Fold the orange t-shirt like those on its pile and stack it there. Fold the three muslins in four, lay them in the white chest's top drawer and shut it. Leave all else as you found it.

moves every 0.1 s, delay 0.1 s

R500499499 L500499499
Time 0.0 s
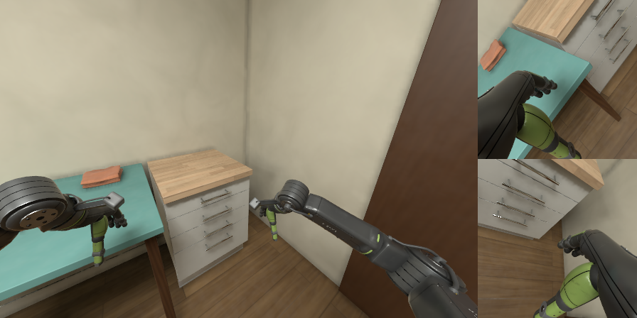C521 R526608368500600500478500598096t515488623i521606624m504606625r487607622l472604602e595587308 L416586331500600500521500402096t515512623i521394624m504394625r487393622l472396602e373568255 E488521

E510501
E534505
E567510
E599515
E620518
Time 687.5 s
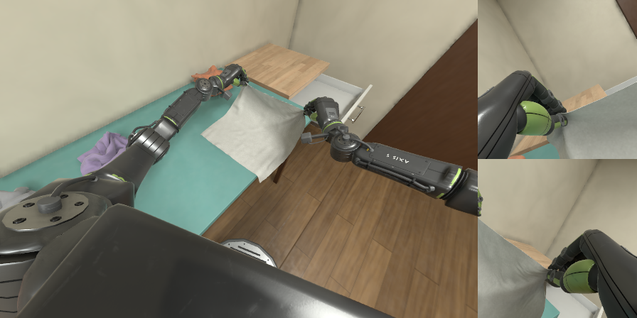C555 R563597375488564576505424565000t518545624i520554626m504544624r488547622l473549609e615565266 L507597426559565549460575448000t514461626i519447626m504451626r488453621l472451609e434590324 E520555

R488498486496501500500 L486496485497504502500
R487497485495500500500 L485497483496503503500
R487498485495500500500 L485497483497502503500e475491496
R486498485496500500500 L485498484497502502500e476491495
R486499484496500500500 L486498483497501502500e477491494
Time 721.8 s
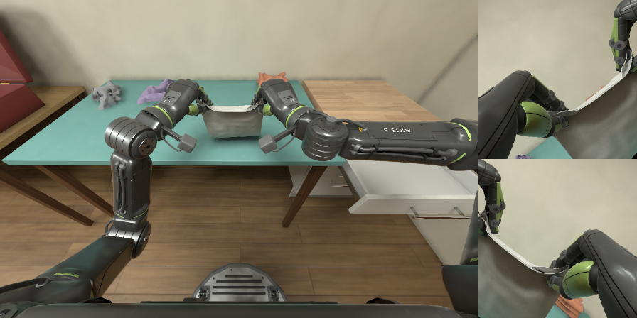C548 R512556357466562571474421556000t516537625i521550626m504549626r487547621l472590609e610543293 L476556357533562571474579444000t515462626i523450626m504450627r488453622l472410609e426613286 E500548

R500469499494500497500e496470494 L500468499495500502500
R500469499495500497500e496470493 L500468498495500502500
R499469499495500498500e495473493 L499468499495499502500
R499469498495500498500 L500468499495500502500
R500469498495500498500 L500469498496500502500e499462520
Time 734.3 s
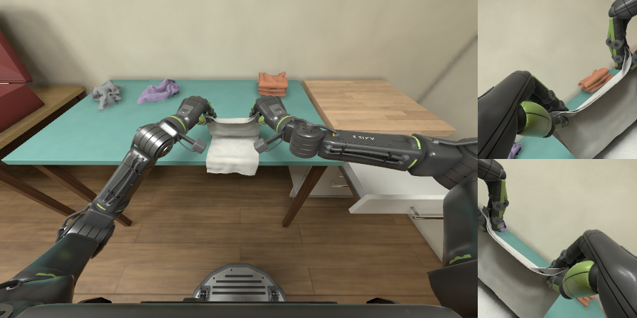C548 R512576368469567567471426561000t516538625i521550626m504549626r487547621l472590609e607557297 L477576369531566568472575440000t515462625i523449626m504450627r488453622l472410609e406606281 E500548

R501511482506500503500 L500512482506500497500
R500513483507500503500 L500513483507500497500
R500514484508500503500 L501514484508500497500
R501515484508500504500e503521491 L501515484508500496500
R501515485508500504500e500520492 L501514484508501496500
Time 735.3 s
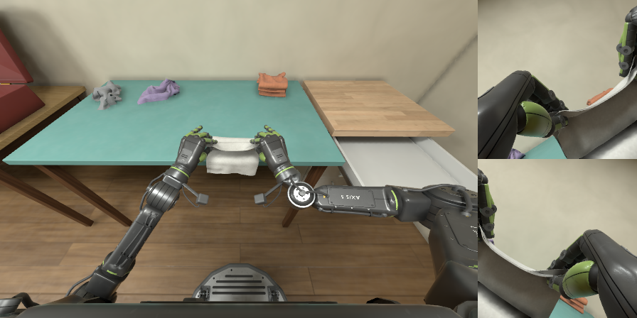C548 R512591353462540583483408536000t516538625i521550626m504549626r487547621l472590609e609581288 L477591353539540583483592464000t515462625i523449626m504451627r488453622l472410609e414626247 E500548

R500517488511500505500 L500517489510500495500
R500516490511500505500 L500516490511500495500
R500515492510500505500 L500515492511500495500
R499514494510500504500 L501514493510500495500
R499513495510500504500 L500513494510500495500
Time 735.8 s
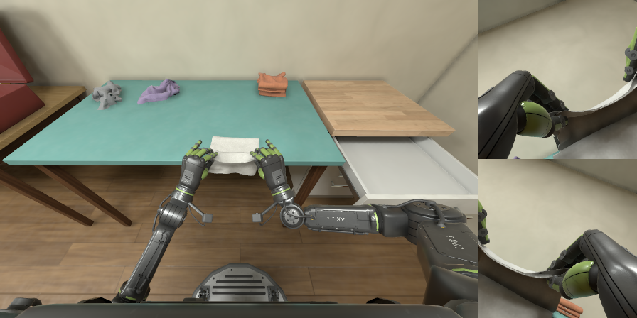C548 R513600347459519589492402517000t516538625i521550626m504549626r487547621l472590609e605592285 L477600347541519589492598483000t515461625i523450626m504451626r488453622l472410609e428631232 E500548

R500512495510500505500 L500512495510500495500
R500511495510500505500 L500511496510500495500
R500511496510500504500 L500511496510500495500
R499510497510500504500 L500510497510501496500
R499509498510500505500 L500509498510501496500e504501510
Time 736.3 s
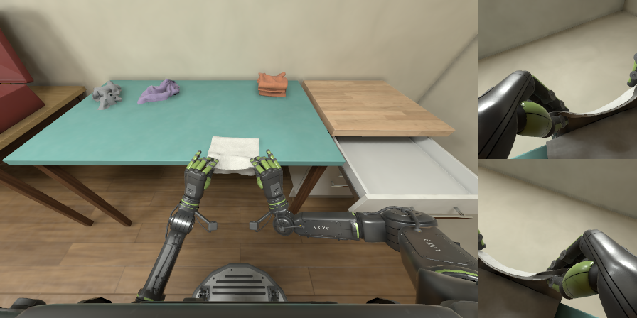C548 R513606345458498591501400498000t516538625i521550626m504549626r487547621l472590609e599600284 L477606345541497591501600503000t515461625i523450626m504451626r488453622l472410609e439632230 E500548

R499508498508500504500 L500507499508500496500e499501511
R499505499506500502500 L500504500506500497500e498500509
R500502499503500501500 L500502500e499500506
R500500500501500501500 Le499500502
L500499500500500500500
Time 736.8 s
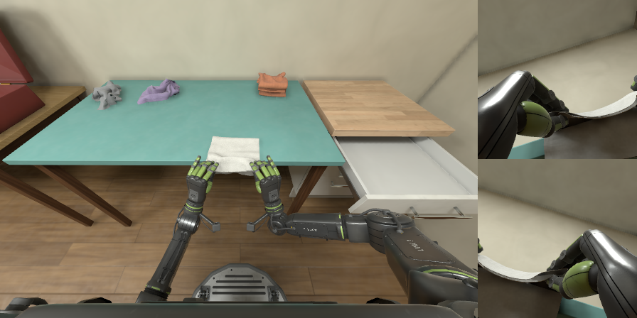C548 R513609344458483589507401484000t516538625i521550626m504549626r487547621l472590609e593604285 L477609344541483589507598516000t515461625i523450626m504451626r488453622l472410609e439632234 E500548

hold
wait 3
R500500501 L499500500
hold
hold
hold
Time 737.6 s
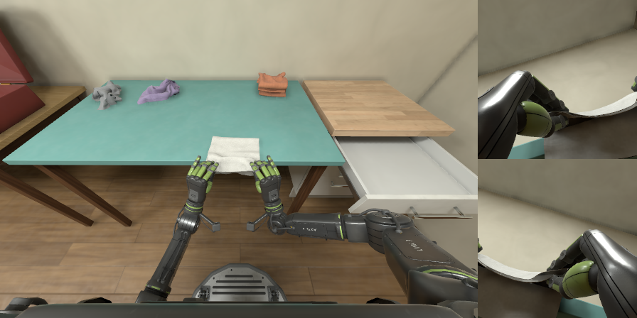C548 R513609344458483589507402484000t516538625i521550626m504549626r487547621l472590609e592604285 L477609344541483589507598516000t515461625i523450626m504451626r488453622l472410609e439632235 E500548

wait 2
R499500499 L500500499
R499501497 L500501498e495500501
R500501496 L500502497e492500500
R500501496 L499502496e493499499
R499502495 L500502495e494499499
R499502495 L500502496e494499499
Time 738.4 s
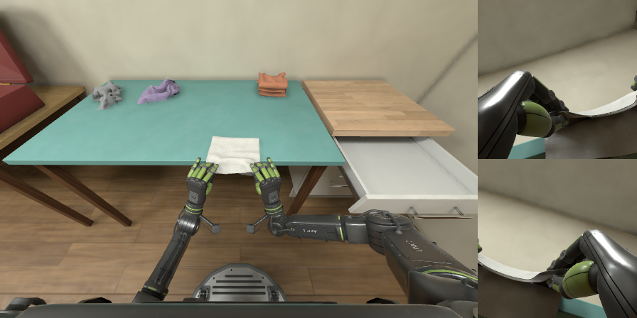C548 R512610343458483589507402484000t516538625i521550626m504549626r487547621l472590609e593605285 L477610343541483589507598516000t515461625i523450626m504451626r488453622l472410609e437632234 E500548

R500501497 L500502497e494500500
R500501498 L500501498e494500501
hold
L499499499
hold
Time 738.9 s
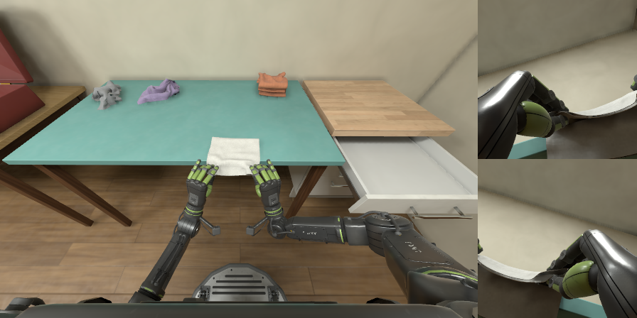C548 R512611341458483589507402484000t516538625i521550626m504549626r487547621l472590609e592605284 L477611342541483589507598516000t515461625i523450626m504451626r488453622l472410609e434632234 E500548

hold
R500499499t501518493m500494497r500501500 L500500499t501479492i497511495r500499500
R500500498t500505498i500501500m499506500r499509502l500501500 L500501499500500499500t500492497i498499500m499495500r498488502l500499500e495499502
R500501497500499500500t499481501i501529503m499530502r497531504l500503499 L500501498t500519501i500475503m499472502r498468503l500497499e493499502
R500501497t499464500i500542500m500542501r499543501l501504499 L500501498t500537500i500462501m500458501r497456501l501496499e494499501
R500502498t500462500i499536500m501533500r500538499 L500502497t500541500i499461499m501466500r499466499e494499501
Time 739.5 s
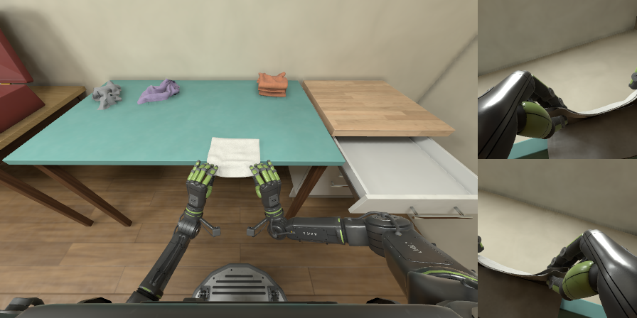C548 R512612340458483589507402484017t515531625i522563628m503565628r486564625l471592608e593606284 L477612341541482589508598516014t515467625i522438628m503436628r486434625l471408608e432631234 E500548

R500503498i499518498m501515498r501517498l501503499 L500503497t500526498i499477497m501484498r501485498l501497499e494499501
R499503497i499508498m500508497r501505498 L500503498m500491497r502496498l500497499e495499501
R499503497r501503498 L500502498r502496498e495499502
R500503498m500505499 L500502497m500495499
R500503498 L500503497i500499500
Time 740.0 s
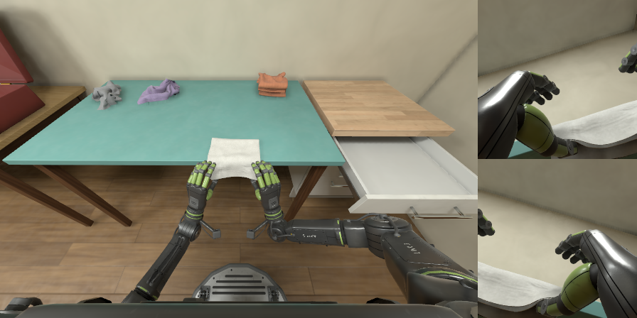C548 R512614339458483589507402484079t515499624i521593625m504593625r487592622l472595607e592606283 L477614340541482589508598516079t515500624i521407626m504406625r487408622l472405607e429631235 E500548

R500502497t500501500 L500503497
R500502497 L500502497
R500502497 L500502497
R500502497 L500503497
R500502497 L500503497
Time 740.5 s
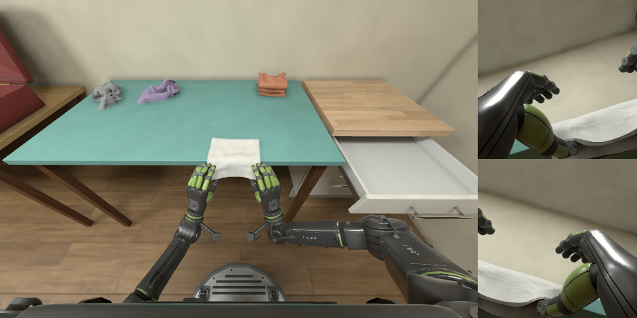C548 R512615338458483589507402484079t515500624i521594625m504594625r487594621l472595607e592607282 L477615338541482589508598516080t515501624i521406626m504406625r488406621l472405607e429631234 E500548

R500503497 L500502497
R500503497 L500502497
R500502497 L500502497
R500502497 L500503498
R500503498 L500503498
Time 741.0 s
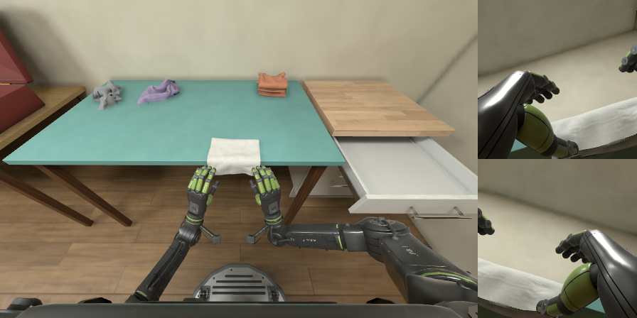C548 R512617336458483589507402484079t515500624i521594625m504594625r487594621l472595607e591608282 L477617337541482589508598516080t515501624i521406626m504406625r488406621l472405607e429631233 E500548

R500503499 L500502498
R500503499 L500503499
R500503499 L500503499
R500503499 L500503499
R500503499 L500504499
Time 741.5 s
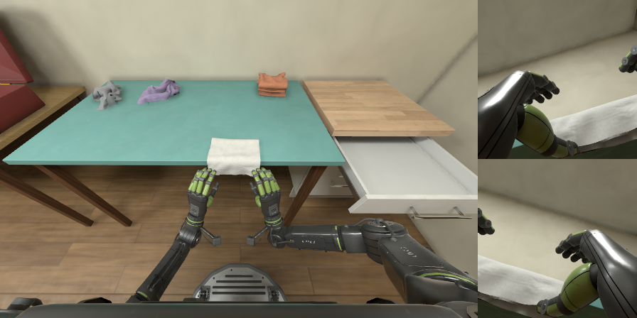C548 R513619336458483589507402484079t515500624i521594625m504594625r487594621l472595607e591609281 L477619336541482589508598516080t515501624i521406626m504406625r488406621l472405607e429631233 E500548

R499503499 L500503500
R499503500 L500502500
R500502500 L500502500
hold
hold
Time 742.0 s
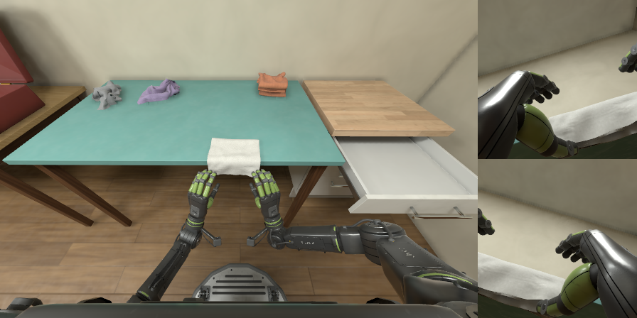C548 R513621335458483589507402484079t515500624i521594625m504594625r487594621l472595607e590610281 L477621336541482589508598516080t515501624i521406626m504406625r488406621l472405607e430631233 E500548

hold
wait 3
Rt500499500i500501500r500501500l500501500 Lt500501500i500499500m500499500r500498500l500499499
R499499502t500490499i500510500m500510500r500507500l500508496 L500499501t500510499i500490499m500490500r500492500l500492496
R498499503500501500500 L501498503500501501500l500493496
R498498505r500507500 L501498505r500493500
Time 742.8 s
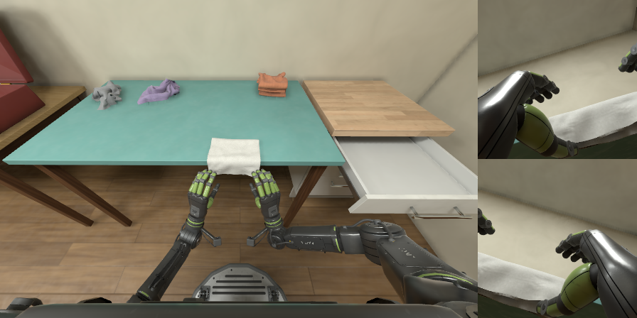C548 R512621336458483589507402484084t515497624i521597626m504596625r487596621l472596606e590610281 L477621336541482589508598516085t515503624i521403626m504403626r487403622l473404607e430631233 E500548

R499499506r500505500 L500498506t500502500r500496500l500497498
R499499508 L500499506
R500499508 L500499507l500499500
R500499507 L499499508
R500499507e497497506 L499499508l500501501
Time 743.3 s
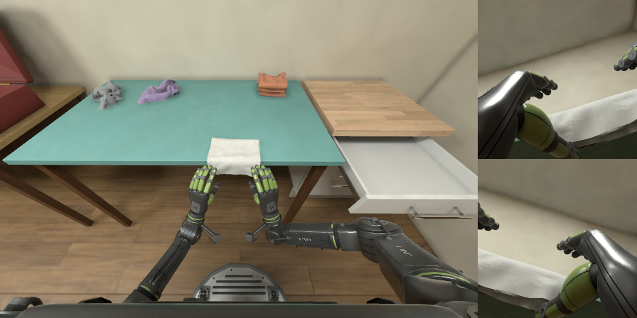C548 R512620339458483589507402484096t515490623i521602625m504604625r487604621l472603603e588610282 L478620339542483589507598516096t515511624i521396625m504396625r487395622l472397603e430631236 E500548

R500499508 L500499507l500501500
R499499508 L500499507
R499499507 L500499508
R500499508 L499499509
R500499508 L499499509
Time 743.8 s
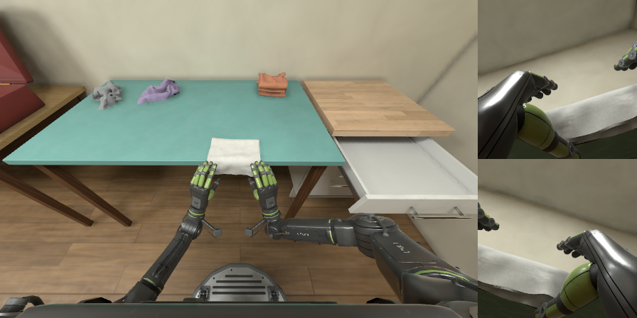C548 R512620343458483589507402484096t515490623i521602625m504604625r487604621l472603603e587609284 L478620344542483589507599516096t515510624i521396625m504396625r487395622l473400605e430631240 E500548

R500499508 L500499508
R500499508 L500499508
R499499508 L500499507
R499499506 L500499505
R500498503 L500498503
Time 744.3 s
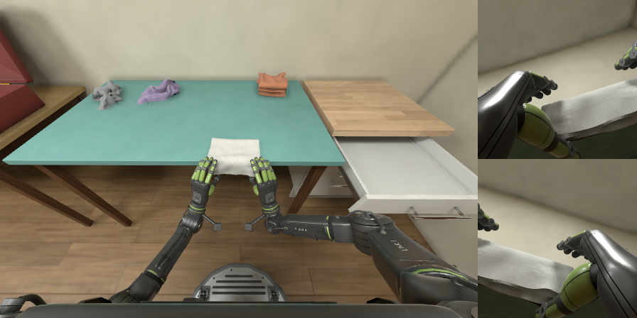C548 R512620348458482589507402484096t515490623i521602625m504604625r487604621l472603603e585608286 L477620348542483589507599516096t515510624i521396625m504396625r487395622l473401605e431631244 E500548

R500495502 L500495502
R500492501 L500492501
R500491500 L499491500
R500491499 L499492499
R500491498 L500491498
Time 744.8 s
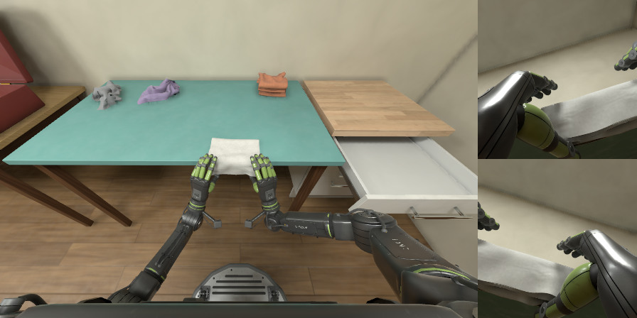C548 R512617349458483589507402484096t515490623i521602625m504604625r487604621l472603603e586607286 L477617350542483589507599516096t515510624i521396625m504396625r487395622l473401605e431631245 E500548

R500492498 L500492498
R500492497 L500492497
R500492496 L500493496
R500493495 L500493495
R500494495 L500493495
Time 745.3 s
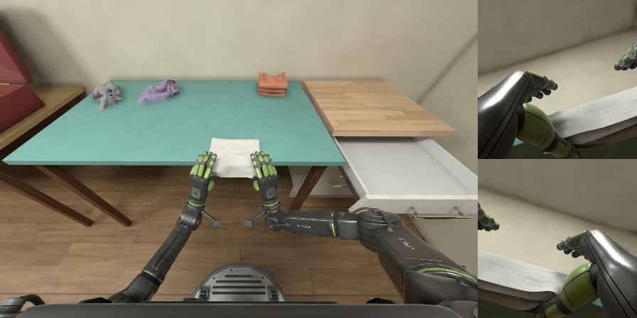C548 R512613348458483589507401484096t515490623i521602625m504604625r487604621l472603603e589606286 L478613348542483589507599516096t515510624i521396625m504396625r487395622l473401605e430631243 E500548

R501494495 L500493495
R500494494 L500494494
R500494494 L500494494
R500494494 L500494494
R500494494 L500494494
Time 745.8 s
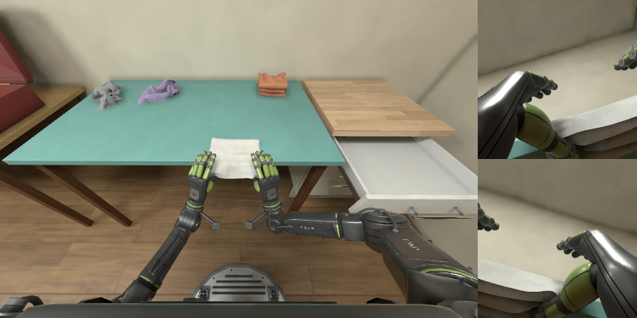C548 R512610345458483589507402484096t515490623i521602625m504604625r487604621l472603603e591605286 L478610346542483589507599516096t515510624i521396625m504396625r487395622l473401605e429631240 E500548

R500494494 L500494494
R500496495 L500496496
R500497497 L500497497
hold
hold
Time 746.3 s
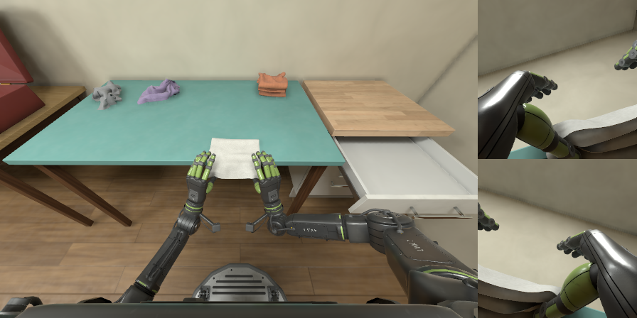C548 R512608343458483589507401484096t515490623i521602625m504604625r487604621l472603603e593604285 L478608343542483589507599516096t515510624i521396625m504396625r487395622l473401605e428631237 E500548

hold
hold
hold
hold
hold
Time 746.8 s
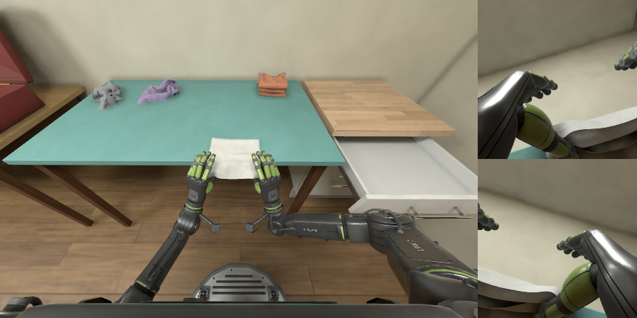C548 R512608343458483589507402484096t515490623i521602625m504604625r487604621l472603603e593604285 L478608343542483589507599516096t515510624i521396625m504396625r487395622l473401605e428631237 E500548

hold
hold
hold
hold
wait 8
R500501498 L499501498501500500500
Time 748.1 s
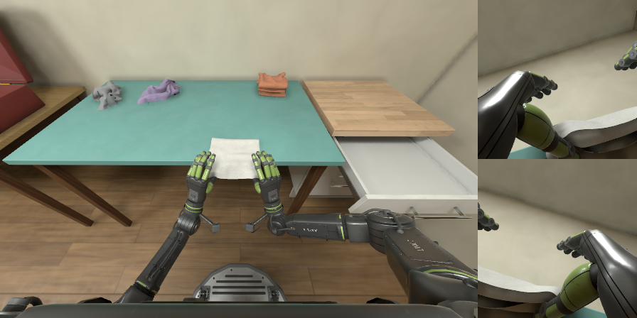C548 R512608343458483589507402484096t515490623i521602625m504604625r487604621l472603603e593604285 L478608343542483589507599516096t515510624i521396625m504396625r487395622l473401605e428631237 E500548

R500502496501500501500 L499502496
R499504494 L500504494501499499500
R499504493502500501500 L500505493502499499500
R500504492503500501500 L500504493503500499500
R500503492503500501500 L500503492503500498500
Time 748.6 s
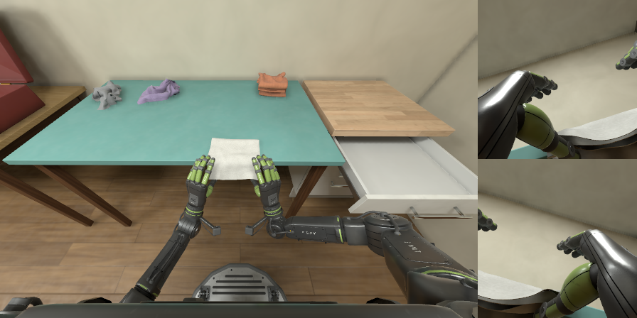C548 R512610340459480589509402482096t515490623i521602625m504604625r487604621l472603603e592606284 L477610340541480589508598519096t515510624i521396625m504396625r487395622l473401605e429631236 E500548

R500503492503500501500 L500503492503500498500
R500502491503500502500 L501502491503500499500
R500501491503500502500 L501501491504500499500
R500501491504500502500 L500501491504500498500e497500501
R500500492505500502500 L500500492504500498500e495499503
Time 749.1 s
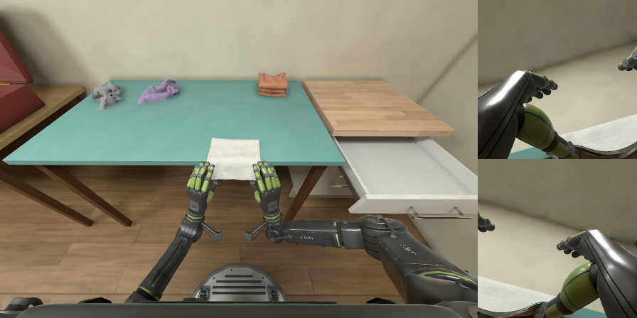C548 R512611335459473587512404476096t515490623i521602625m504604625r487604621l472603603e590608283 L478611336540473587511596525096t515510624i521396625m504396625r487395622l473401605e430631235 E500548

R499498492505500502500 L500498492505500498500e497499504
R500497494504500502500 L500498494504500498500e499500503
R500498496503500501500 L500498496503500498500
hold
R500499499
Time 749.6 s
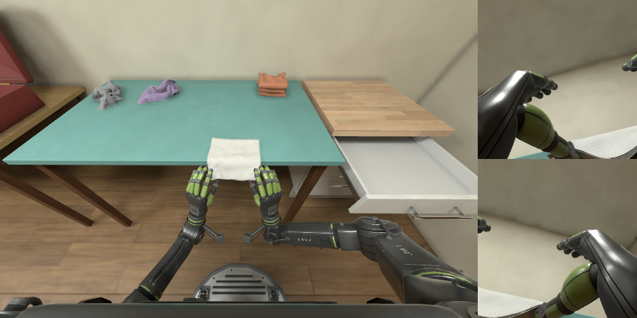C548 R512610332460466585515406469096t515490623i521602625m504604625r487604621l472603603e588610282 L478610332539465585514594532096t515510624i521396625m504396625r487395622l473401605e429631236 E500548

hold
hold
hold
R500503500e499501503 L500503500e500503500
R500510500e499509503 L500510500e500510500
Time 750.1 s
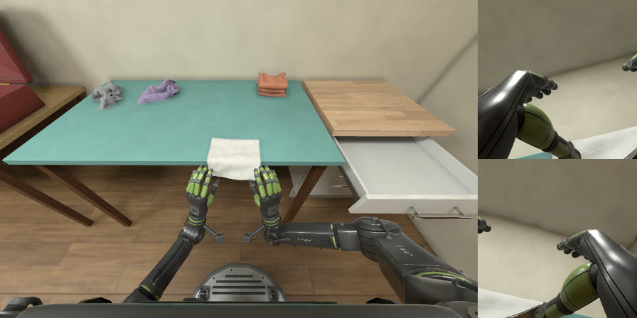C548 R512610332460466585515406469096t515490623i521602625m504604625r487604621l472603603e588609282 L478610332539465585514594532096t515510624i521396625m504396625r487395622l473401605e429631236 E500548

R500518500e499518501 L500518500e500518500
R500523500e499522500 L500523500e500521500
R500523500e498523499 L500523500e501521500
R499520500e499521499 L500521500e500520500
R499515500e502518501 L500515500e499520499
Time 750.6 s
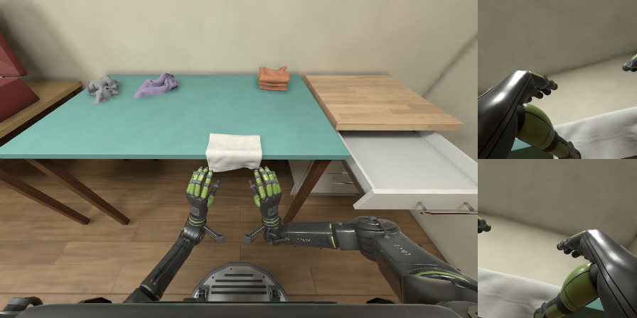C548 R512612332460466585515406469096t515490623i521602625m504604625r487604621l472603603e588609283 L478612332539465585514594532096t515510624i521396625m504396625r487395622l473401605e430630236 E500548

R500507500e503510501 L500507500e498513498
Le499504499
hold
hold
hold
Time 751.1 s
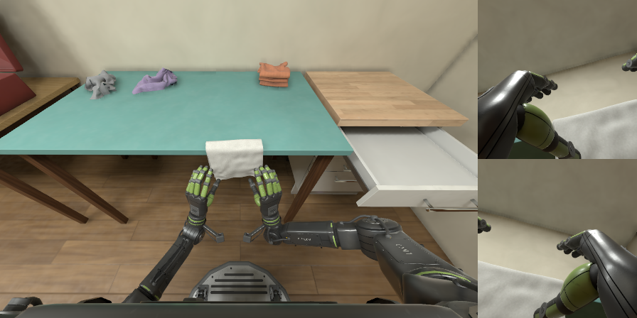C548 R512610332460466585514406469096t515490623i521602625m504604625r487604621l472603603e588609283 L478610332539465585514594532096t515510624i521396625m504396625r487395622l473401605e429631236 E500548

L500499500
hold
hold
hold
hold
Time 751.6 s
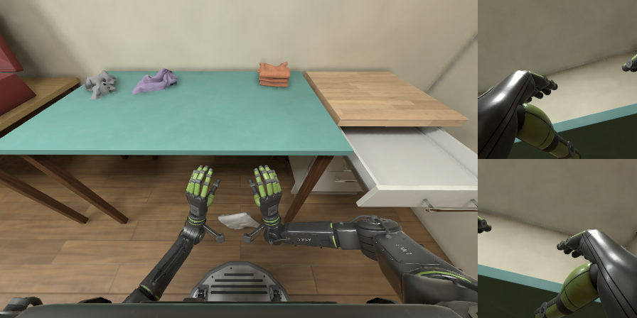C548 R512610332460466585514406469096t515490623i521602625m504604625r487604621l472603603e588609283 L478610332539465585514594532096t515510624i521396625m504396625r487395622l473401605e429631236 E500548

hold
hold
hold
hold
hold
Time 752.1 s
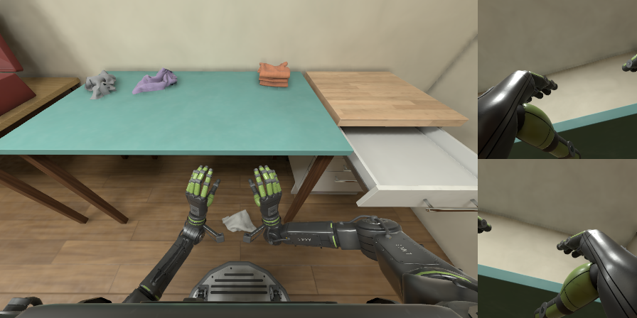C548 R512610332460466585514406469096t515490623i521602625m504604625r487604621l472603603e588609283 L478610332539465585514594532096t515510624i521396625m504396625r487395622l473401605e429631236 E500548

hold
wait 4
R506503499497502499500t500515501i500491500m500489500r500489500l500492504
R514508497493504497500t500516501i500490500m500488500r500487500l500491504
R521514494490507496500t500514501i500489500m500488500r500488500l500491504
R525517493488509496500t500512500i500491499m500488500r500488500l500493503
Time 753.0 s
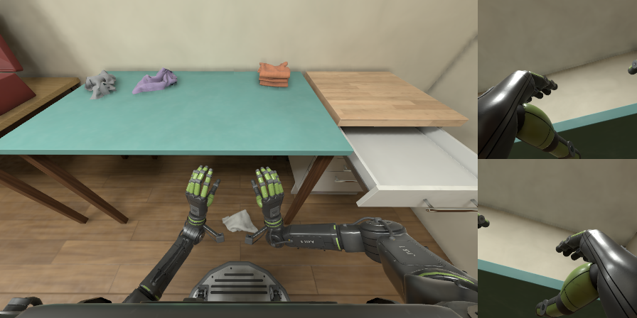C548 R514612332462469587513405472086t515497624i521597626m504599625r487599622l472599605e591609281 L478610332539465585514594532096t515510624i521396625m504396625r487395622l473401605e429631236 E500548

R526518493487509496500t500506500i500489500m500488500r500487500l500489502
R526519492487509496500t500506500i500489500m500488500r500488500
R526519491487509496500t500504500i500495500m500495500r500495500l500494500
R526519492487509497500i500495500m500496500r500498500l500496500
R525520492487509497500t500503500r500499500e513495486
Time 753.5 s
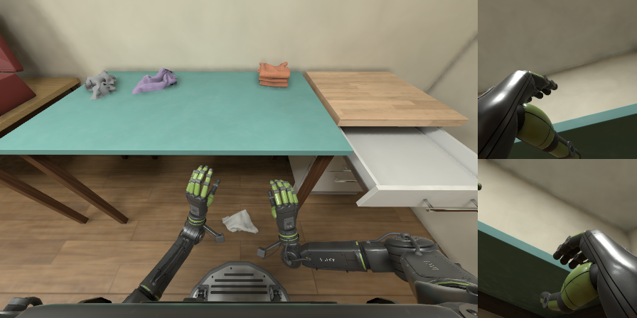C548 R528623328475494597502400494054t515511625i521581626m504580625r487580621l472584609e602608271 L478610332539465585514594532096t515510624i521396625m504396625r487395622l473401605e429631236 E500548

R525520491486509497500t500500499i500499500m500499500e512495487
R525520490486510498500t500506499i500496499m500498499e511497486
R525521490486510499500t500502500i500498500m500499500e509498486
R524521490487510500500i501500500m500501500
R524521489487510500500m500501500
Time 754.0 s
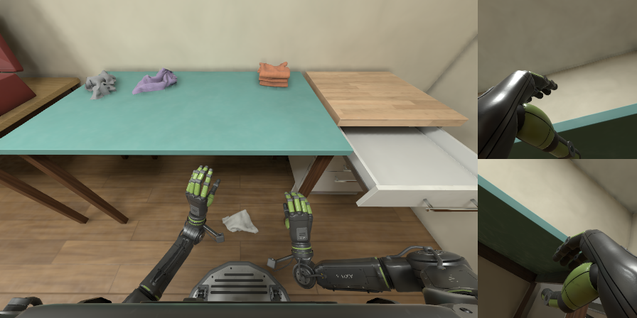C548 R545636323495523597499403523044t515517624i521576625m504577625r487578621l472581609e608605263 L478610332539465585514594532096t515510624i521396625m504396625r487395622l473401605e429631236 E500548

R525522489486510500500t500499500
R525522488486509500500i500501500
R524522487487509501500
R524523487487510502500
R524523487487510502500
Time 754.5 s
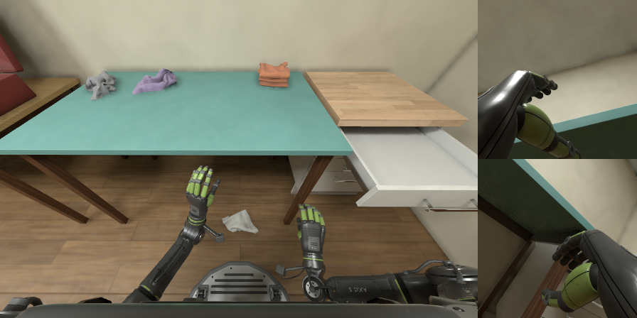C548 R559650316511547588506412546047t515516624i521578625m504578625r487578621l472581609e612604256 L478610332539465585514594532096t515510624i521396625m504396625r487395622l473401605e429631236 E500548

R524523486487510503500e505497494
R523523485487510503500
R522523485487510503500
R522523485487509504500
R522523485488509504500
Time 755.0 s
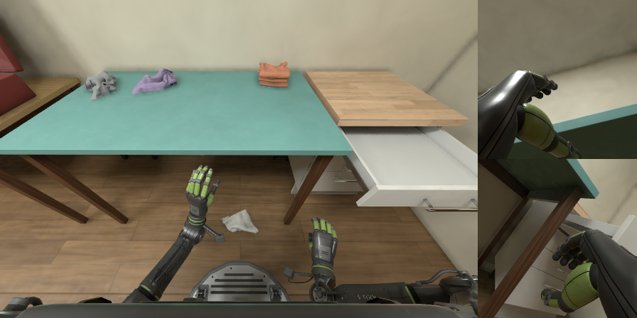C548 R573664307523567570522426564047t515516624i521578625m504578625r487578621l472581609e615602251 L478610332539465585514594532096t515510624i521396625m504396625r487395622l473401605e429631236 E500548

R521523484488509504500
R520523483488509505500
R520523482488509506500
R519523482488508506500
R519522481489508506500e504494498
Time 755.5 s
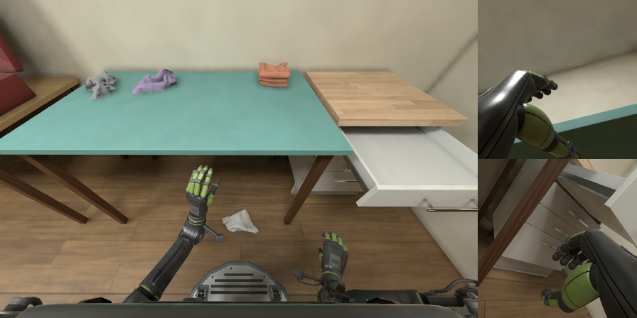C548 R585678297525584549540445573047t515516624i521578625m504578625r487578621l472581609e617600247 L478610332539465585514594532096t515510624i521396625m504396625r487395622l473401605e429631236 E500548

R519522480489508506500
R518522480489508507500
R518523479489508507500
R518523477490508507500
R517522476490508508500
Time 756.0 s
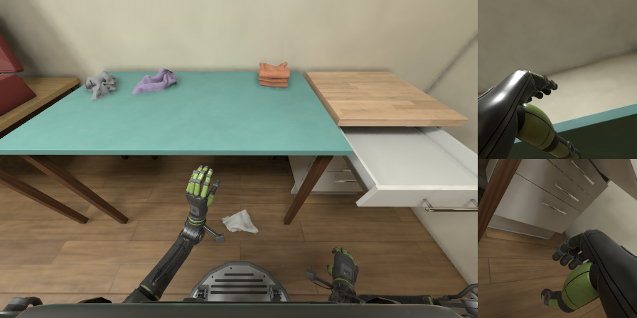C548 R596692285519594527557467575047t515516624i521578625m504578625r487578621l472581609e620597245 L478610332539465585514594532096t515510624i521396625m504396625r487395622l473401605e429631236 E500548

R517522477490508508500
R517522477491507507500
R512517481493505506500
R507511487495504505500
R503505493497502502500
